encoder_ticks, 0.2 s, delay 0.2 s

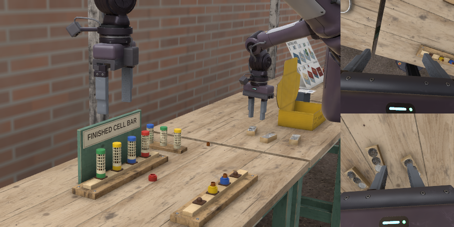R joints 94 75 -122 48 -69 19 3, 379 -691 86, 0 0 -100, 89 -46 0, 42. L joints 134 35 -134 85 -78 36 130, 539 278 322, 0 0 -100, 0 -100 0, 110. Torso joints 779. Base. Camera 127 1218 549, 29 -93 -24, -95 -30 2
3123,2903,658,2592,1260,2267,2083,42,3578,2447,519,3017,1157,2458,3524,110,779,0,0,2048

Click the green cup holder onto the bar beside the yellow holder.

3127,2907,658,2597,1258,2262,2084,42,3580,2451,518,3021,1157,2457,3524,110,779,41,-42,2189
